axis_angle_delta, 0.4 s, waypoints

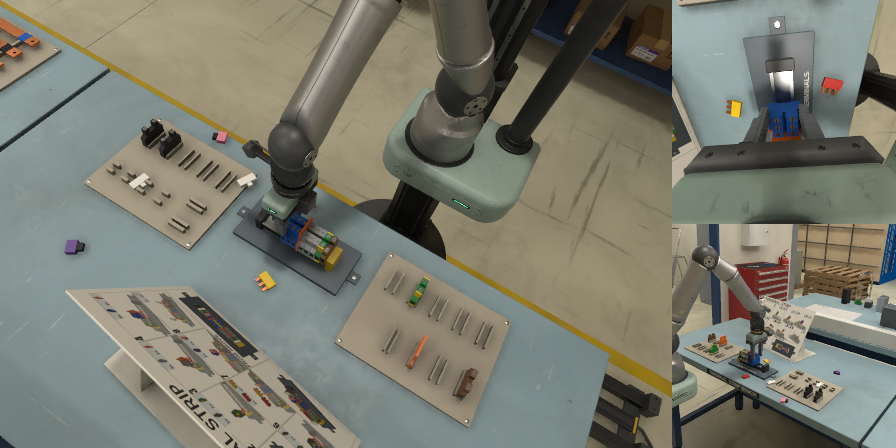R 430 -159 74, 0 0 -100, -100 0 0, 42. Base. Camera 816 75 840, -48 -17 -86, -51 85 12

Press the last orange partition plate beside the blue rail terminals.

position: 0.0 0.0 0.4; rotation: -0.54 0.76 0.37 0.1; gripper: 4.8
